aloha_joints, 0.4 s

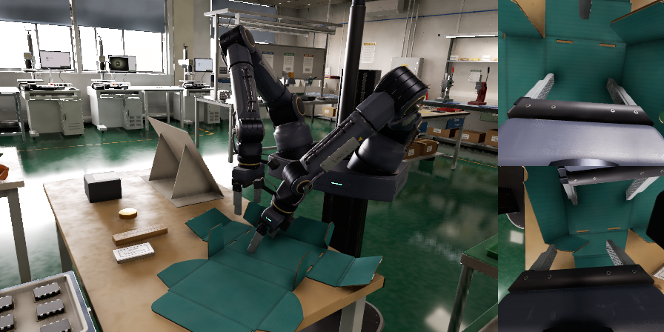R joints -4 47 9 106 -42 41 -46, 439 -118 889, -2 0 -100, 100 2 -2, 97. L joints 1 69 19 90 -33 25 -53, 487 -32 818, 1 -41 -91, -100 -2 0, 104. Torso joints 579. Base. Camera 1269 408 1290, -81 -52 -28, -55 84 4
[0.015, 1.198, 0.334, 1.567, -0.572, 0.443, -0.923, 0.95, -0.070, 0.824, 0.151, 1.843, -0.728, 0.713, -0.794, 0.88, 0.579, 0.000, 0.000, 0.000]

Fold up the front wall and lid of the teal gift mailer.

[0.013, 1.216, 0.326, 1.561, -0.577, 0.436, -0.926, 0.95, -0.053, 0.879, 0.160, 1.720, -0.719, 0.752, -0.846, 0.87, 0.578, 0.000, 0.000, 0.000]
